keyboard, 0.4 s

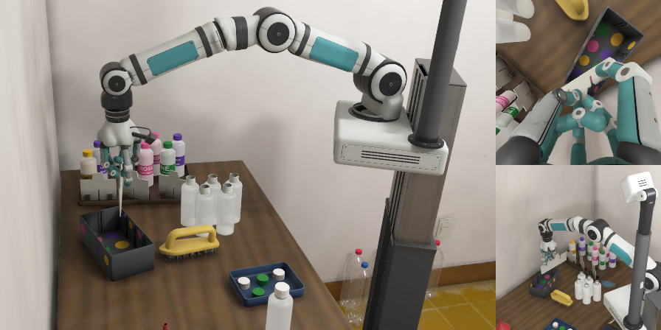R -289 638 1320, 2 100 3, -98 2 -17, 1, tips 0 -4 145, 51 -16 147, 6 9 145, -6 9 145, 20 7 93. Base. Camera 854, 3 41 91, 100 -6 0

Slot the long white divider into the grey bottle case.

> d9 f8 s53 q15 x1
